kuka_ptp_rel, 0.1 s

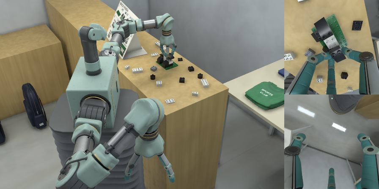R joints 169 81 -131 117 -136 164 117, 277 -440 1246, 0 0 -100, 89 46 0, 142, tips 0 -82 147, 71 41 147, -71 41 147. L joints 71 90 -68 78 -127 111 -14, 344 670 1037, 2 1 -100, 83 56 2, 18, tips 0 37 146, 5 -4 145, -5 -4 145. Torso joints 436. Base. Camera 328 -1118 2048, -7 80 -59, 100 5 -5

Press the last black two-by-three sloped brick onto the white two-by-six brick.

R: PTP_REL {A1 -0.06, A2 -0.01, A3 0.04, A4 -0.02, A5 0.03, A6 -0.05, A7 0.03}
L: PTP_REL {A1 -0.52, A2 -0.03, A3 -0.34, A4 -0.11, A5 0.73, A6 -1.18, A7 0.48}
L: GRIP(21.8)
